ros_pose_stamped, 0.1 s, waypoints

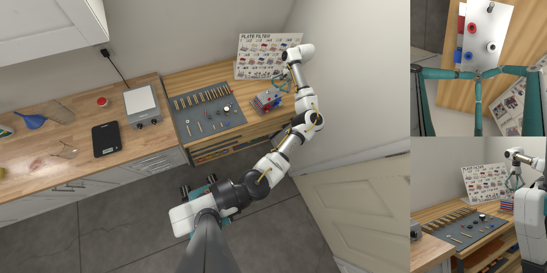R 516 -733 107, 0 0 -100, 97 -23 0, 16, tips 0 -15 166, 13 7 167, -13 7 167. Base. Camera 71 -33 973, 34 -13 -93, -36 -93 -1
pose: {position: {x: 0.5155, y: -0.7327, z: 0.1069}, orientation: {x: 0.785, y: 0.619, z: 0.002, w: 0.002}}
gripper: {position: 0.0165}
thumb: {thumb_x: 0.0000, thumb_y: -0.0146, thumb_z: 0.1659}
index: {index_x: 0.0130, index_y: 0.0068, index_z: 0.1668}
middle: {middle_x: -0.0129, middle_y: 0.0070, middle_z: 0.1669}
base: {forward: 0.0000, left: 0.0000, turn_left: 0.000}

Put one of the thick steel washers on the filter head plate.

pose: {position: {x: 0.5158, y: -0.7329, z: 0.0940}, orientation: {x: 0.785, y: 0.619, z: 0.002, w: 0.002}}
gripper: {position: 0.0016}
thumb: {thumb_x: 0.0000, thumb_y: -0.0106, thumb_z: 0.1638}
index: {index_x: 0.0076, index_y: 0.0033, index_z: 0.1643}
middle: {middle_x: -0.0078, middle_y: 0.0040, middle_z: 0.1640}
base: {forward: 0.0000, left: 0.0004, turn_left: 0.000}
